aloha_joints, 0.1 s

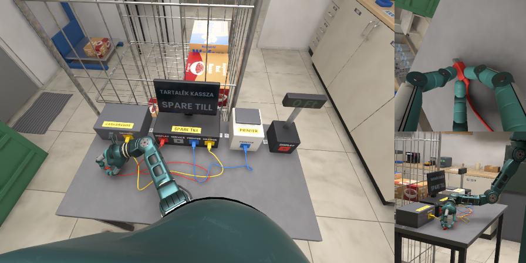R joints -46 21 72 79 -68 102, 281 487 22, -32 58 -75, 24 -72 -65, 13, tips 0 -15 152, 13 8 153, -13 8 153. Torso joints 639. Base. Head 17 54. Camera 100 22 724, 56 17 -81, 29 -96 0
[-0.805, 0.372, 1.255, 1.381, -1.195, 1.783, 0.09, 0.000, -0.015, 0.152, 0.013, 0.008, 0.153, -0.013, 0.008, 0.153, 0.639, 0.000, 0.000, 0.000, 0.299, 0.949]

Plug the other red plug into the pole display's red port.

[-0.807, 0.372, 1.252, 1.381, -1.192, 1.780, 0.07, 0.000, -0.010, 0.152, 0.014, 0.008, 0.153, -0.013, 0.008, 0.152, 0.639, 0.000, 0.000, 0.000, 0.300, 0.949]
